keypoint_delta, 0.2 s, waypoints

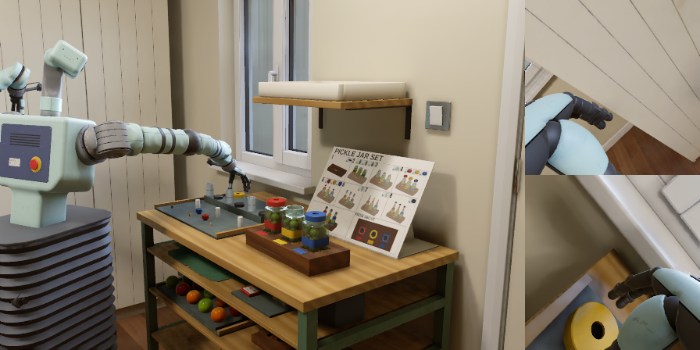R -105 491 2169, 0 100 0, 78 0 63, 70, tips 12 -2 105, 20 81 105, 5 80 105. L -979 180 2130, 1 100 0, 61 -1 -79, 81, tips 13 10 103, 18 -89 104, 3 -90 105. Base. Camera 525, 0 19 98, 100 1 0

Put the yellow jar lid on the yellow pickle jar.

R500513500503500503496500498t500501500i500498500m500497500 L500500500 B500500500
